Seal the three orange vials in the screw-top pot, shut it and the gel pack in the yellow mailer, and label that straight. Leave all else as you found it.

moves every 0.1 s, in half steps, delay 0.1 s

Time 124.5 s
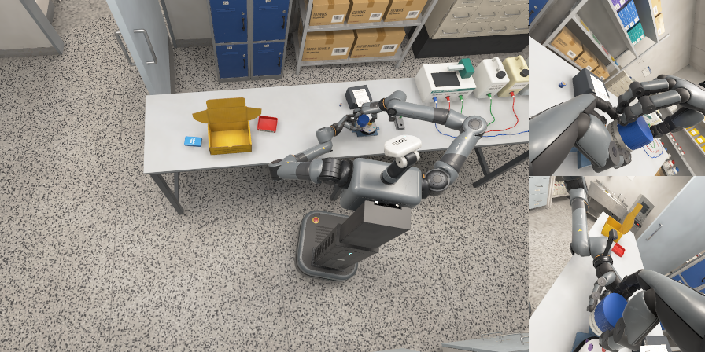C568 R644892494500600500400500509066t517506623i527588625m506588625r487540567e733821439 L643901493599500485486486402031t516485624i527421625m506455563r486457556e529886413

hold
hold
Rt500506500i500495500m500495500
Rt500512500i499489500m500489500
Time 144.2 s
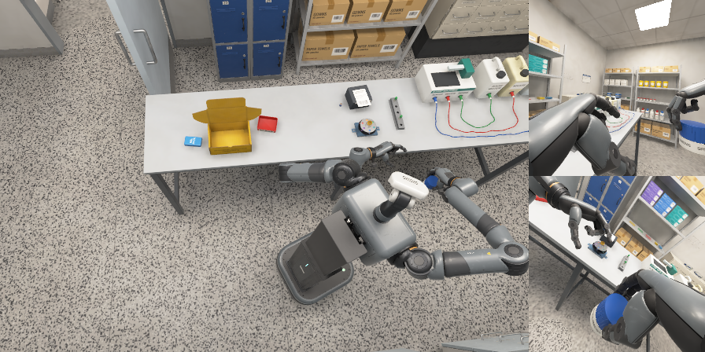C568 R715878399500600500491500600048t517514624i527580625m506579625r486543557e720790295 L677878432582553478449549429051t517500623i528408625m506457575r487459566e540868403

hold
B500500499
B499500497
B498500494
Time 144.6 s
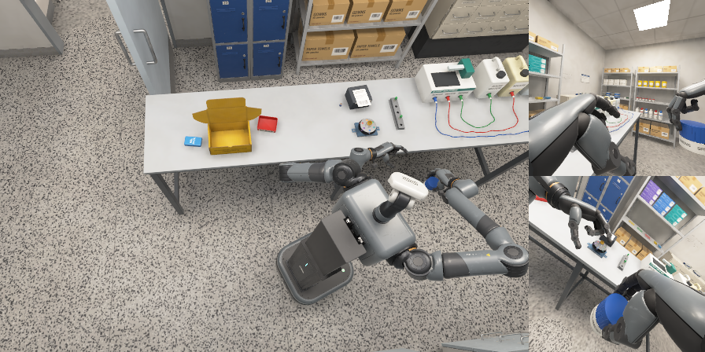C568 R715878398500600500492500600048t517514624i527580625m506579625r486543557e719790294 L677878432582553477449549429051t517500623i528408625m506457575r487459566e540868404

B497500491
B496500489
B495500487
B495500485
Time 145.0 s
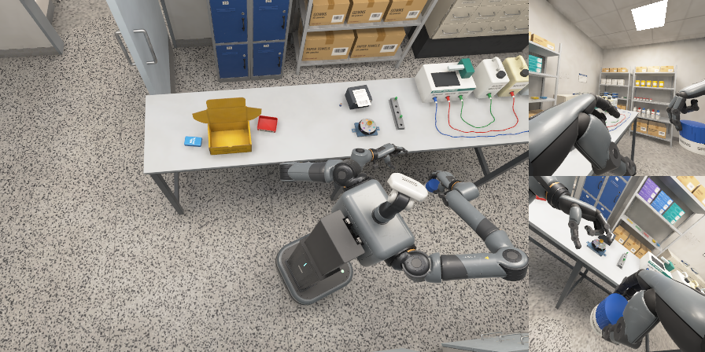C568 R715878394500600500495500600048t517514624i527580625m506579625r486543557e717790290 L679878429581553475447549431051t517500623i528408625m506457575r487459566e540868405

B495500484
B494500483
B494500483
B494500483
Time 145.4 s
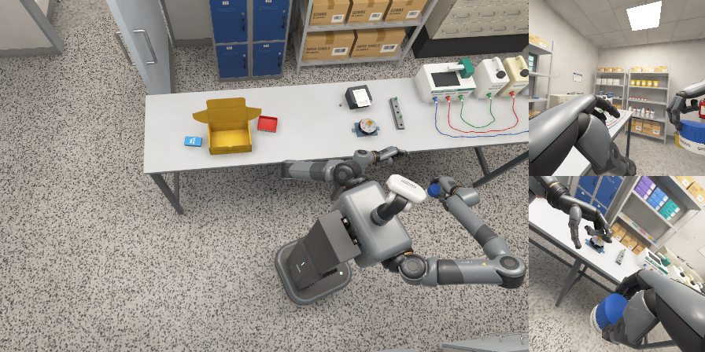C568 R716878388500600500500500600048t517514624i527580625m506579625r486543557e712790284 L681878424580553471443549434051t517500623i528408625m506457575r487459566e542868407

B494500484
B494500485
B495500487
B496500488
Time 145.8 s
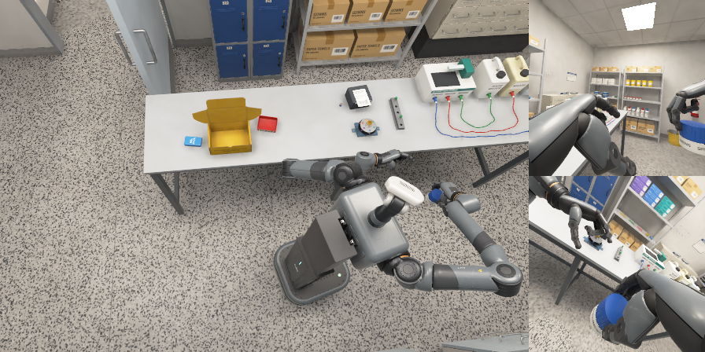C568 R716878382500600500504500600048t517514624i527580625m506579625r486543557e708790278 L683878419578553467440549436051t517500623i528408625m506457575r487459566e544868409

B497500490
B498500493
B498500496
hold
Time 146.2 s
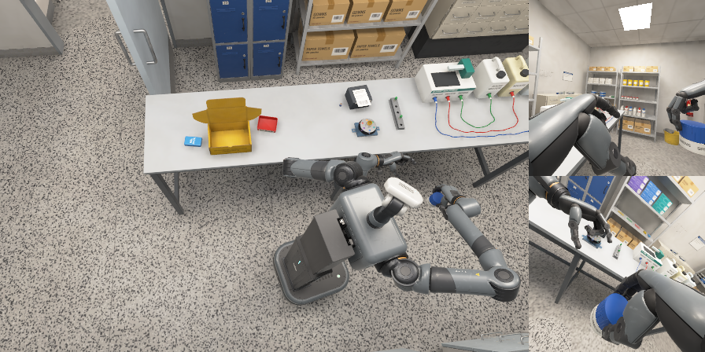C568 R717878379500600500507500600048t517514624i527580625m506579625r486543557e706790275 L684878417577553466439549438051t517500623i528408625m506457575r487459566e544868410

B499500498
B499500497
B498500494
B497500491
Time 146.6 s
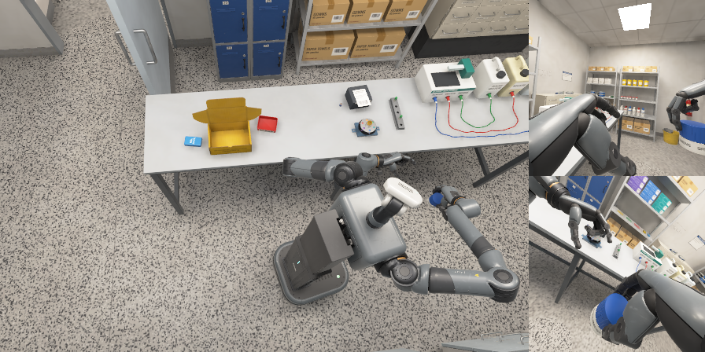C568 R717878378500600500507500600048t517514624i527580625m506579625r486543557e705790274 L685878417577553465438549438051t517500623i528408625m506457575r487459566e544868410

B496500488
B495500486
B495500485
B495500484
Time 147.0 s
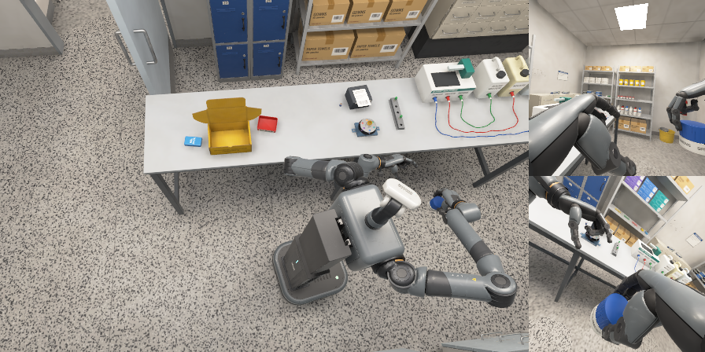C568 R717878372500600500511500599048t517514624i527580625m506579625r486543557e701790269 L686878412576553462436549441051t517500623i528408625m506457575r487459566e546868412

B494500483
B494500483
B494500483
B494500484
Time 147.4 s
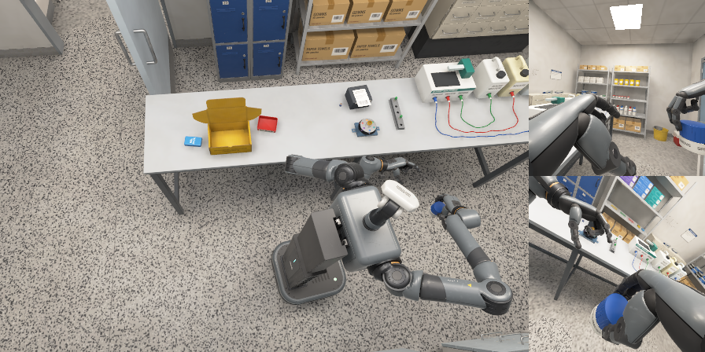C568 R716878366500600500516500599048t517514624i527580625m506579625r486543557e695790264 L688878407574553458433549444051t517500623i528408625m506457575r487459566e548868414

B494500485
B495500487
B496500489
B497500491
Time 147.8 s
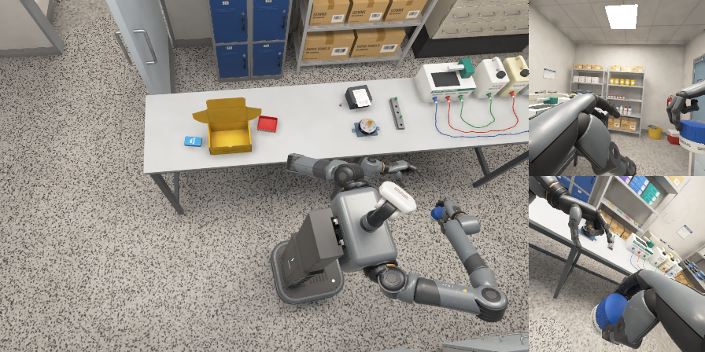C568 R716878360500600500520500598048t517514624i527580625m506579625r486543557e690790259 L689878403572553455431549447051t517500623i528408625m506457575r487459566e549868415

B498500493
B499500496
B499500498
B498500495
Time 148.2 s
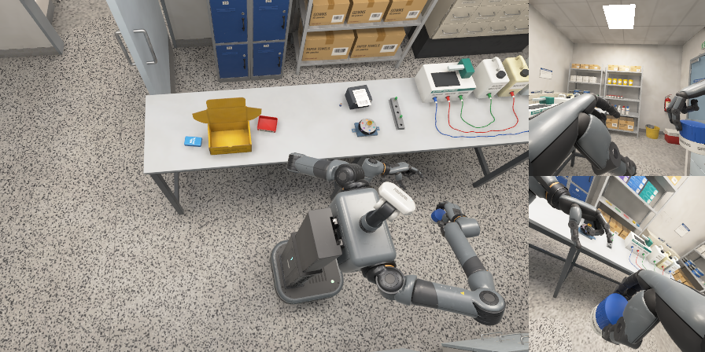C568 R716878358500600500522500598048t517514624i527580625m506579625r486543557e689790257 L690878401571553454430549448051t517500623i528408625m506457575r487459566e550868416

B495500488
B493500481
B493500479
B495500484
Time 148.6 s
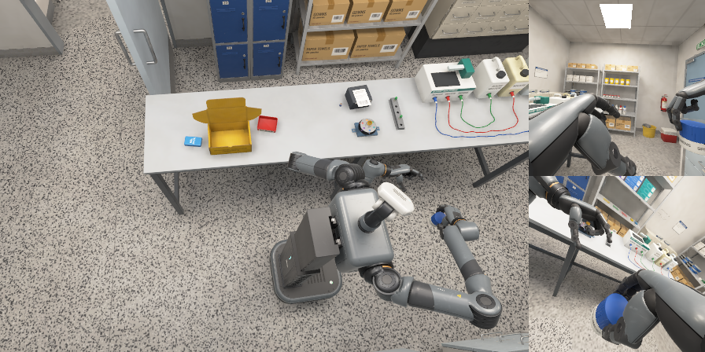C568 R714878352500600500526500596048t517514624i527580625m506579625r486543557e683790253 L690878396569553451428549451051t517500623i528408625m506457575r487459566e552868417

hold
B495500505
B488500517
B479500530
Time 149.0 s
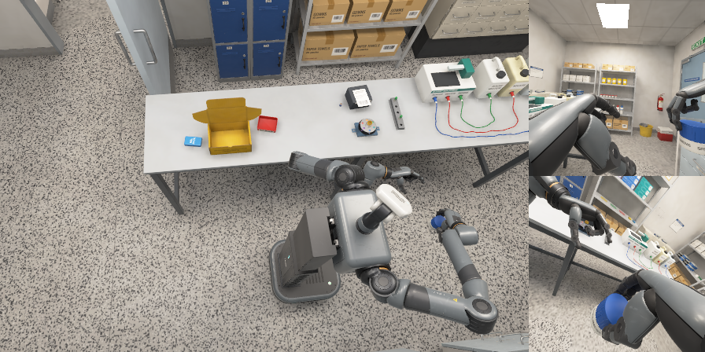C568 R713879352499600500526500597048t517514623i527580625m506579625r486543557e680790253 L689878396569553451428549451051t517500623i528408625m506457575r487459566e549868417

R488494502 L487496500 B471499541
B462499550
L490496502 B455498558
B450497564
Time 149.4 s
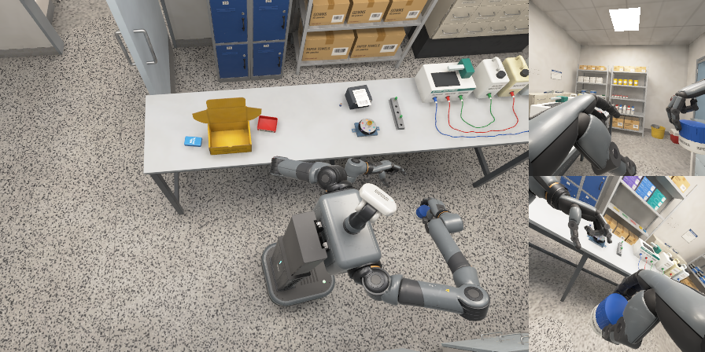C568 R695878365500600500514500599048t517514623i527580625m506579625r486543557e677790260 L666878405574553459434549443051t517500623i528408625m506457575r487459566e530868410

B446497570
R497498499 B442496573
B440496577
B438495580
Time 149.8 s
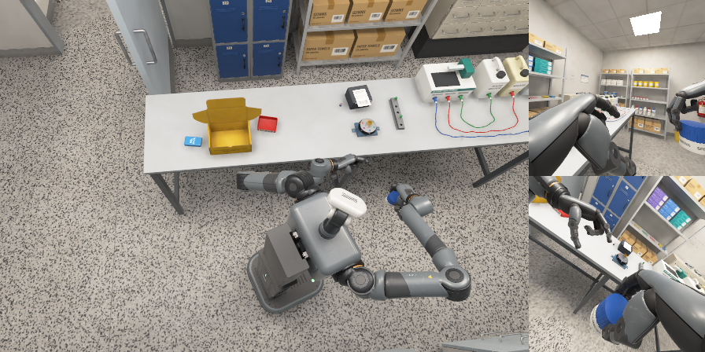C568 R656878383500600500490500599048t517514623i527580625m506579625r486543557e662790278 L617878415582553479450549428051t517500623i528408625m506457575r487459566e480868384

R499498498 B438495578
B440496575
B444496570
B448496566
